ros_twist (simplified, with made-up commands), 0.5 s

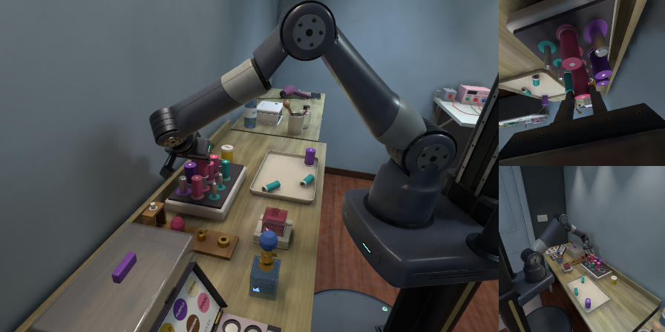R 550 -219 950, -28 -66 -70, 93 -36 -3, 30. Base. Camera 527 545 1344, -13 -87 -48, -99 13 4

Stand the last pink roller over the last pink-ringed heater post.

twist: {linear: {x: 0.002, y: -0.001, z: -0.075}, angular: {x: 0.00, y: 0.00, z: 0.00}}
gripper: {position: 0.045}
cmd_vel: {linear: {x: 0.000, y: 0.000}, angular: {z: 0.000}}
